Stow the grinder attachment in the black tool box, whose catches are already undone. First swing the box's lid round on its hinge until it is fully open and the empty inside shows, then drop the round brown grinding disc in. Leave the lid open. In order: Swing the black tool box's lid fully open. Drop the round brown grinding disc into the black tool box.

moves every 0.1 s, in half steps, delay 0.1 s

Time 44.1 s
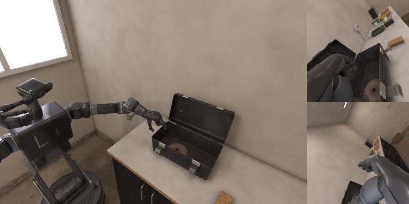C532 R377590387578489561561494421096t515488623i521606624m504606625r487607622l472604602e308650324 L509665438539591490411541522044t515494620i515413621m506456574r490460566l479461560e445676510

done
